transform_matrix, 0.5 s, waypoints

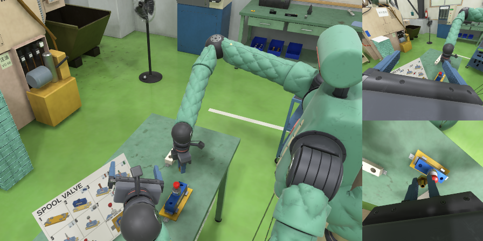R 568 74 190, 0 0 -100, -71 70 0, 23. L 533 458 567, 59 -78 -19, -80 -54 -27, 110. Base. Camera 174 921 1169, 34 -72 -60, -90 -43 1
right matrix: -0.703 -0.712 0.000 0.568 -0.712 0.703 -0.003 0.074 0.002 -0.002 -1.000 0.190; gripper: 0.023
left matrix: -0.110 -0.797 0.594 0.533 -0.311 -0.540 -0.782 0.458 0.944 -0.271 -0.188 0.567; gripper: 0.110
base: 0.000 0.000 0.000

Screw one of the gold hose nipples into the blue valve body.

right matrix: -0.556 -0.831 -0.004 0.570 -0.831 0.556 0.003 0.173 0.000 0.005 -1.000 0.164; gripper: 0.019
left matrix: -0.111 -0.797 0.594 0.533 -0.312 -0.539 -0.782 0.458 0.944 -0.272 -0.188 0.567
